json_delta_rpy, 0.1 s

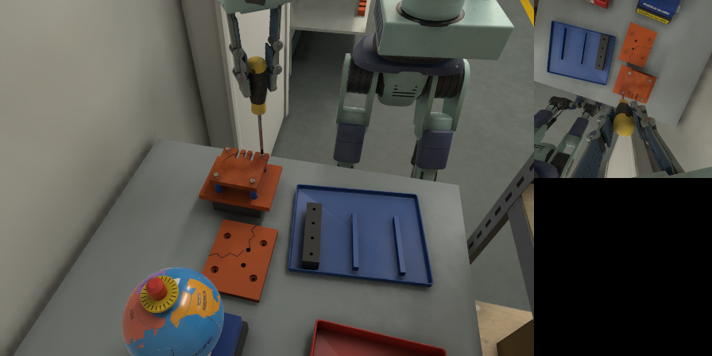R 415 -338 270, 1 -1 -100, 48 -88 1, 32. Base. Camera 902 -241 589, -65 -12 -75, -15 99 -3

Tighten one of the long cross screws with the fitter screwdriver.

{"arm": {"position": {"x": -0.1, "y": -0.7, "z": 0.0}, "rotation": {"roll": 0.1, "pitch": -0.1, "yaw": -10.9}, "grip": 0.17}}
